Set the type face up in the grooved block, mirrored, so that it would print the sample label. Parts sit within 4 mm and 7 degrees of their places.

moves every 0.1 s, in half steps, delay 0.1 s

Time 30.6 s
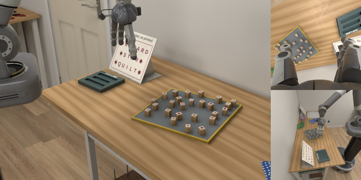C526 R485627604500600500470500595152t500408676i530590678m500590678r470590678e425502548

hold
Ri500503499r500503499
Ri500513494r500513494
Ri500520490r500520490
Ri500527483r500527483
Ri500521485r500521485
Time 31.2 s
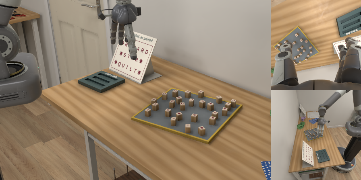C526 R485627604500600500470500595152t500408676i530606671m500590678r470606671e425502548

Ri500514489r500514489
Ri500507494r500507494
hold
hold
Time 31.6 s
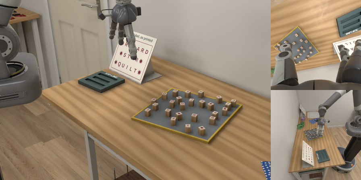C526 R485627604500600500470500595152t500407676i530624658m500590678r470624658e425502548

B505500500
B518500500
B534500500
B545500500
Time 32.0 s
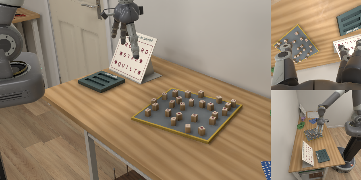C526 R491626606501600500470500595152t500407676i530624657m500590678r470624657e432502551

B548500500
B544500500
B533500500
B517500500
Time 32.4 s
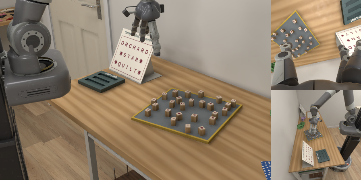C526 R510627612500600500470500595152t500407676i530624657m500590678r470624657e450502556

hold
hold
hold
hold
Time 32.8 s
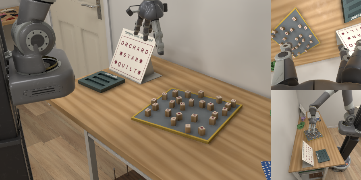C526 R510627612500600500470500595152t500407676i530624657m500590678r470624657e451502557

hold
R497498500
R500498500e495506497
Re492512496
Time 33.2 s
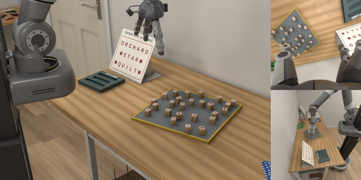C526 R511627612500600500470500595152t500407676i530624657m500590678r470624657e450503556

R500498500e491516495
Re489518493
Re487522493
Re487526493
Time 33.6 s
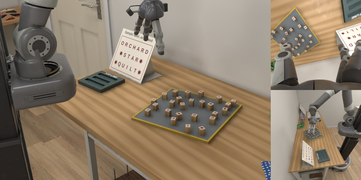C526 R511627612500600500470500595152t500407676i530624657m500590678r470624657e449505556

Re487528493
Re485530491
Re485532491
Re487534493
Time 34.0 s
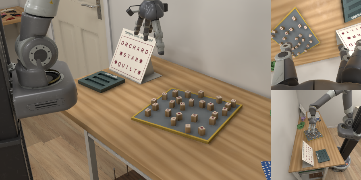C526 R511626612500600500470500595152t500407676i530624657m500590678r470624657e445513553

Re487534493
Re487534493
Re488536494
Re488536494
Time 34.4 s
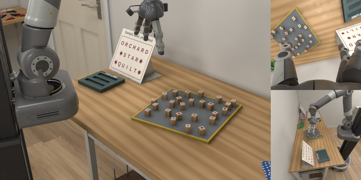C526 R511627612500600500470500595152t500407676i530624657m500590678r470624657e441521552

Re489536496
Re491536495
Re491538495
Re492534496
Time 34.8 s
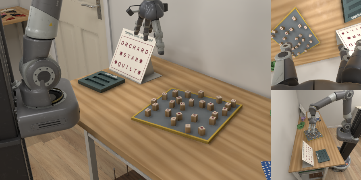C526 R511626612500600500470500595152t500407676i530624657m500590678r470624657e439527551

R500500500e495528497
Re496520498
Re499516498
R500502500
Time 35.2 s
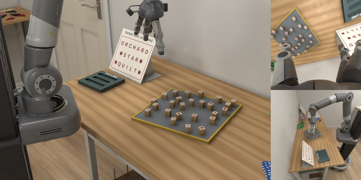C526 R511626612500600500470500595152t500407676i530624657m500590678r470624657e438533550

Re500508500
hold
hold
hold
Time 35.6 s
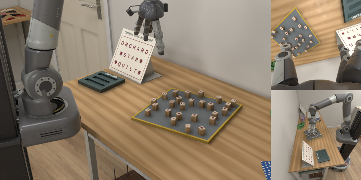C526 R511627612500600500470500595152t500407676i530624657m500590678r470624657e437535550

hold
R505502491500510503500t500506500m500494500
R515502478498522507500t500512500m500488500
R529500456497540512500t500511500m500489500
R540500438498558517500t500510499m500490499
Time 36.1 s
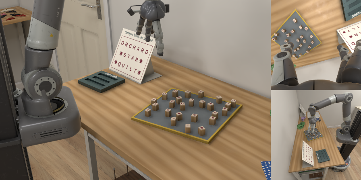C526 R513627609496600499482500598141t500416677i530625657m500581679r470625657e440536550

R546504423502570522500t500507499m500489499
R549506414504576525500t500507500m500489500
R551510413506578523500t500506500m500488500
R549514414509576521500t500507500m500487500
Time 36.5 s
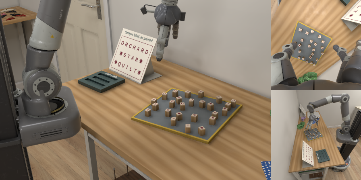C526 R523628591481598508536500593119t500425676i530625657m500568678r470625657e449538547

R548518413515576519500t500508500m500488500
R547522411517578517500t500508499m500488500
R547530411518578513500t500509499m500488498
R545538413520576509500t500509500m500488494
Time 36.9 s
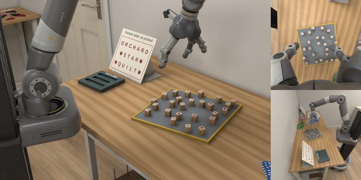C526 R532631575478593528578500562098t500432676i530625657m500554678r470625657e453540542

R541544416521574507500t500509500m500488488
R537546424521568504500t500510500m500487484
R529542441517554502500t500510500m500489489
R520532458512538498500t500510498m500490494
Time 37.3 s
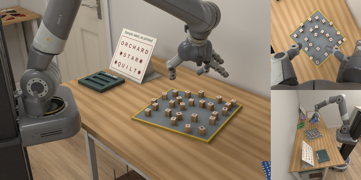C526 R542640557494586551599501510071t500443676i530625657m500537666r470625657e456541535

R511518478506520498500t500512491m500491498
R503508490502508499500t500512487m500494500
Rt500512485m500495500
Rt500511489m500495500
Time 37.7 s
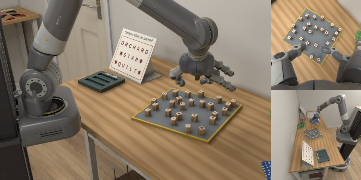C526 R545645551504583556600501491045t500457669i530625657m500526660r470625657e457541533

R500500503499500498500t500508494
Rt500506498
R500500500t500505500
Rt500506501
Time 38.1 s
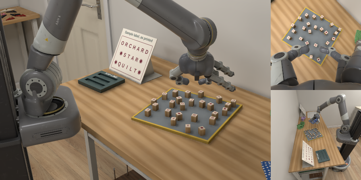C526 R545645551505583556600500491029t500469657i530625657m500521660r470625657e457541533

Rt500506501
Rt500505500
R504502502499496498500t500501499m500497499
R512508506494488499500t500503498i500495504m500492497r500495504
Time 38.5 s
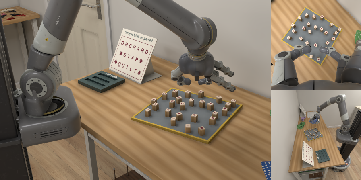C526 R545645551505583555600500491022t500475658i530625657m500521660r470625657e457541533

R526520513487474500500t500500499i500500501m500499500r500500501
R543536522479454496500t500501501i500501499m500503501r500501499
R557546529474440493500t500501501
R563550534468432489500
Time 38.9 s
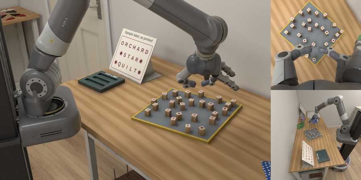C526 R550649553495588548599499512018t500476657i530623658m500518659r470623658e466546535

R566554534469428484500
R564554536471426477500
R562552532474428474500
R558546531479432473500
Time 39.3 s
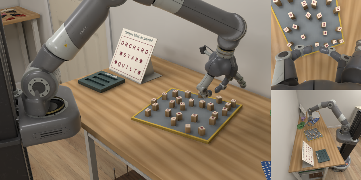C526 R566663561487598518573497568020t500477658i530624657m500521660r470624657e484561544

R550538527484440474500
R538522518490454478500
R524514511495470484500
R512516506498486491500
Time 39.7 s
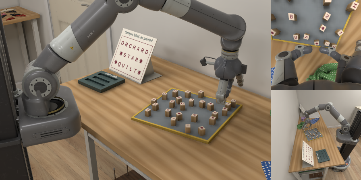C526 R577670566499600505539496592020t500477658i530625657m500521660r470624657e487564548

R504516502499496496500
R500508500500498497500
hold
hold
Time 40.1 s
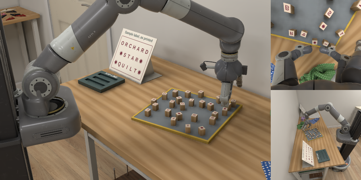C526 R578673566501600504535496594020t500477658i530625657m500521660r470624657e487565549

R497520500500498500500e502504509
R494536499
R496536501500498500500
R497524500
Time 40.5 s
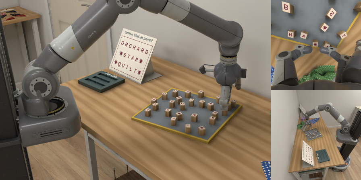C526 R577678566501600504534496594020t500477658i530625657m500521660r470624657e488566550

R497514500
R498508501t500505500m500496500
Rt500506500m500495500
hold
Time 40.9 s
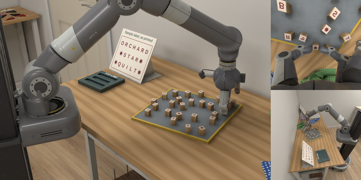C526 R576681566502600504534496594016t500479658i530625657m500519660r470624657e489567550

Rt500504500m500495500
Rt500499499m500499499
Rt500501498i500497503m500496497r500497503
Rt500503497i500494505m500493496r500494505
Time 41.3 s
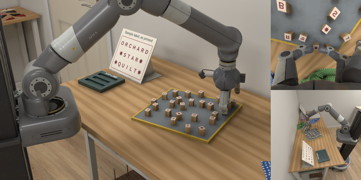C526 R577680566502600504534496594012t500481658i530625657m500517660r470624657e489566550

Ri500493506r500493506
R500498500t500505498i500492506m500493497r500492506
R500490500i500492506r500492506
R500478500i500492506r500492506
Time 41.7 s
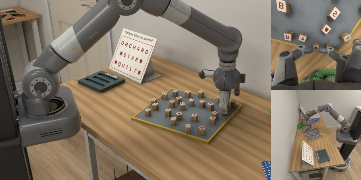C526 R577680566502600504534496594012t500481658i530616664m500516659r470616664e488566550

R500462500i500492505r500492505
R496452501i500492505r500492505
R485464507t500505497i500492505r500492505
R467482516500502500500i500492505r500492505
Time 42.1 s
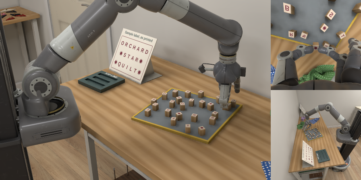C526 R576673566502600504534495594012t500481658i530607670m500516660r470607670e486563549

R441490532500506500500i500492504r500492504
R414490546503508500500
R395490558503508500500i500495502r500495502
R386490563502510499500
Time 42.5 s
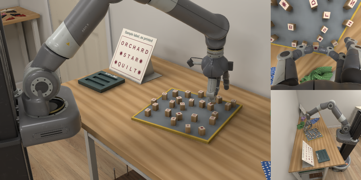C526 R561670575503600505538494592012t500481658i530597675m500516660r470597675e472552552

R383494565503510500500
R385496564501510502500
R389500566501510502500
R388500569503510500500
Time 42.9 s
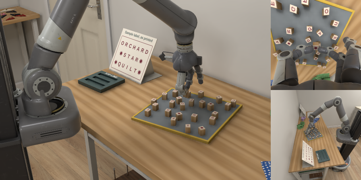C526 R538669587504600506544492589012t500481658i530596676m500516660r470596676e459544554

R388500569503508500500
R390500570503508500500
R393500575503510500500
R395500577503510500500
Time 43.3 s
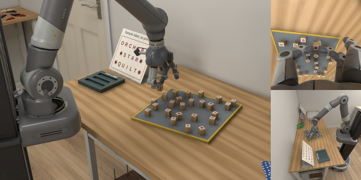C526 R514669603505600508551490586012t500481658i530596676m500516660r470596676e445538555

R395500577503510500500
R397500580502510499500
R398500581502508499500
R398500584503508500500
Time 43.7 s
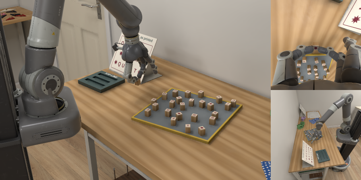C526 R490669621507599509557488581012t500481658i530596676m500516660r470596676e436536558

R401500584503510500500
R402500586503510500500
R402500589503510500500
R405502589504510499500
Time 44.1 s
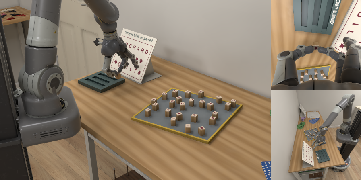C526 R468669640509599510563487577012t500481658i530596676m500516660r470596676e431537564

R409504585504508499500
R416508577502506499500
R435510562502506499500
R454510545503504500500
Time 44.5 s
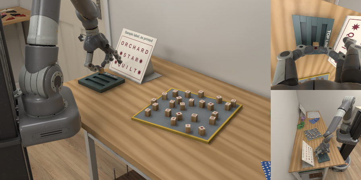C526 R446670661511599510568485572012t500481658i530596676m500516660r470596676e427542578

R475510523503502500500
R490508510
hold
R502502499
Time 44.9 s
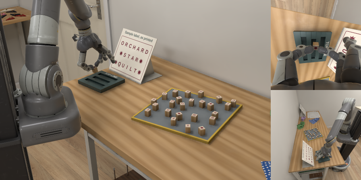C526 R441672666511599511570484570012t500481658i530596676m500516660r470596676e426543581

hold
hold
hold
hold
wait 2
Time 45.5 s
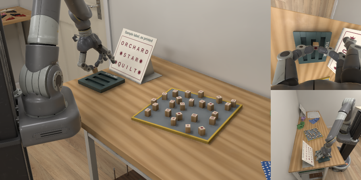C526 R442672666511599511569484570012t500481658i530596676m500516660r470596676e426543581

hold
R496514495503500498500
R495528494506500495500
R496528495505500496500
R498520497
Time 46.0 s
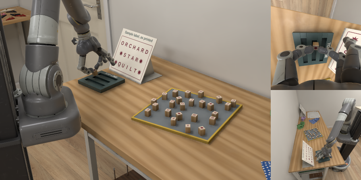C526 R441677665513598514569481570012t500481658i530596676m500516660r470596676e425543582

R499512498502500499500
hold
R498502497500500500500
R498502497497500502500
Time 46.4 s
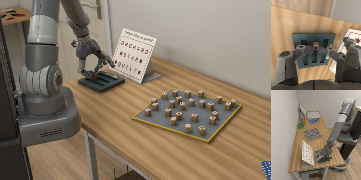C526 R441679665514598514569480570012t500481658i530596676m500516660r470596676e425544583

R501504502491500507500
R505508506486500514500
R505510509485500517500
R503508507486500514500
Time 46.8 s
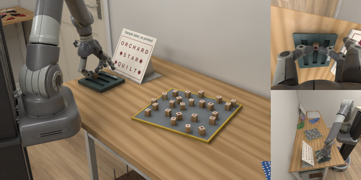C526 R441680665507600507570490571011t500481658i530596676m500516660r470596676e428546585

R501504504492500509500
hold
hold
R500502500500500500500t500504498m500494498
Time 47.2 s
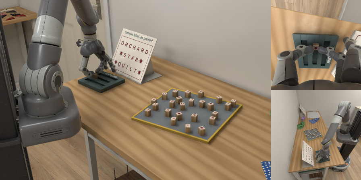C526 R441681666501600502570498571011t500481657i530596676m500516660r470596676e432549589

Rt500501499m500498499
Rt500499500m500501500
Rt500498500m500502500
Rt500496500m500504500
hold
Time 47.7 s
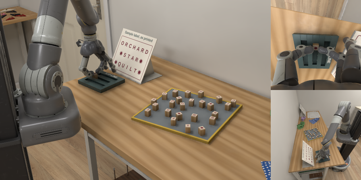C526 R441681666501600502570498571013t500481657i530596676m500517660r470596676e432549589

hold
hold
R500496500i500514493r500514493
R500486500i500517491r500517491
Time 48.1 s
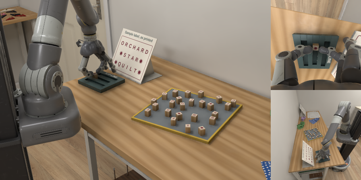C526 R441681666501600502570498571019t500478657i530599675m500520660r470599675e432549589

R500474500i500516490r500519488
R500464500t500500501i500514490r500514490
R500460497i500513490r500512491
R511468488r500508493
